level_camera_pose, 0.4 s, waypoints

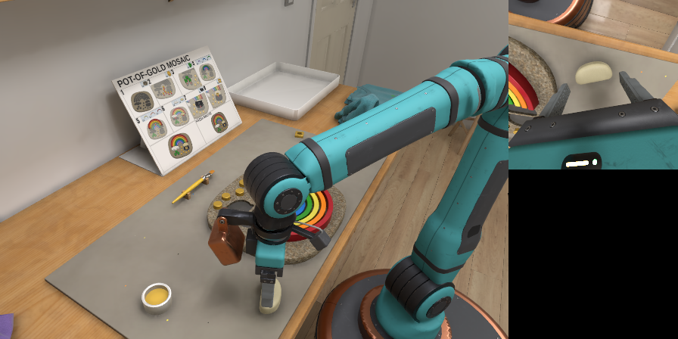R 43 572 465, 1 100 0, -11 0 -99, 92. Camera 645, 1 57 82, 100 -2 0
R511643366501600500489500401092

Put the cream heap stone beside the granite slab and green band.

R510653366501600500488500401092
